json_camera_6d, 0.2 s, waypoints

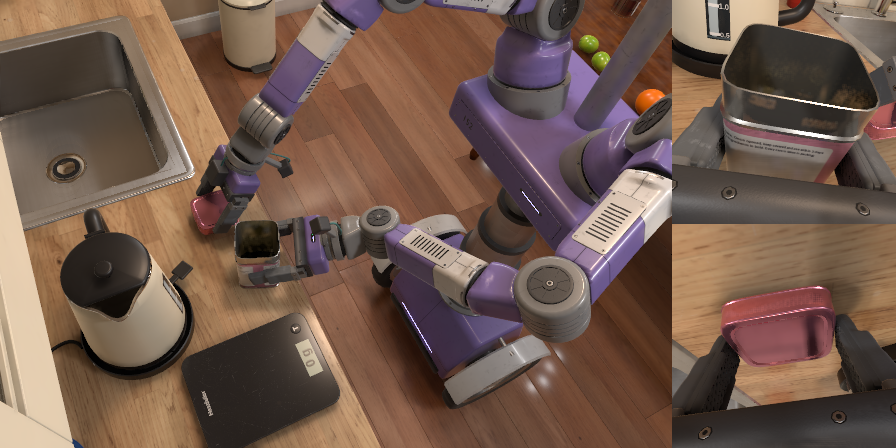R -230 -29 1028, -52 63 58, 45 78 -44, 81. L -139 56 961, -98 18 10, -11 -85 52, 77. Camera 908, 8 -53 -84
{"right": {"position": [-0.230, -0.029, 1.028], "rotation": [0.729, -0.033, 0.684, 0.451, 0.775, -0.443], "gripper": 0.081}, "left": {"position": [-0.139, 0.056, 0.961], "rotation": [-0.179, -0.501, -0.847, -0.107, -0.845, 0.523], "gripper": 0.077}}

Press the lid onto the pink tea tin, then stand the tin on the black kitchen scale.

{"right": {"position": [-0.226, -0.040, 1.006], "rotation": [0.688, -0.095, 0.720, 0.534, 0.738, -0.412], "gripper": 0.071}, "left": {"position": [-0.140, 0.056, 0.962], "rotation": [-0.180, -0.503, -0.845, -0.107, -0.844, 0.525], "gripper": 0.067}}
